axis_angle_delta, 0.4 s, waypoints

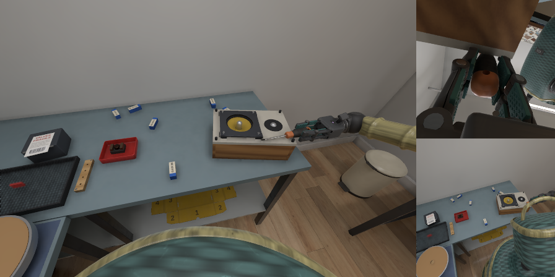R 619 -337 121, -26 96 -3, -97 -26 0, 31. Base. Head 3 46. Camera 131 4 568, 69 4 -72, 6 -100 0

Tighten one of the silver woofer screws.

position: 0.1 0.2 4.1; rotation: -0.96 -0.27 -0.01 10.1; gripper: 0.0
base: 0.0 0.0 0.0
